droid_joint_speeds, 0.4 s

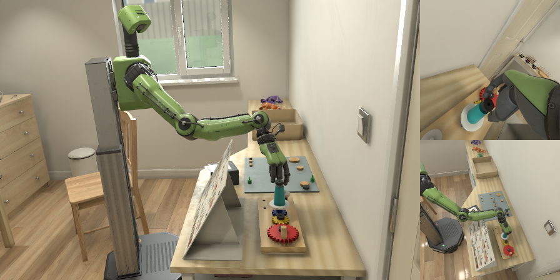R joints 39 44 54 -80 61, 526 -649 173, 2 -4 -100, 8 -100 4, 12, tips 0 27 125, 30 64 126, 6 45 69, -11 41 61. Torso joints 744. Base. Camera 119 -1747 737, 14 94 -32, 98 -17 -6

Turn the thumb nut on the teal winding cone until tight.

[0.00, 0.00, 0.00, 0.00, 0.00, 1.00, 0.039, 0.030, -0.002, -0.024, -0.035, -0.011, 0.000, 0.000, 0.000, 0.000, 0.000, 0.000, 0.000, 0.000, 0.000, 0.000]
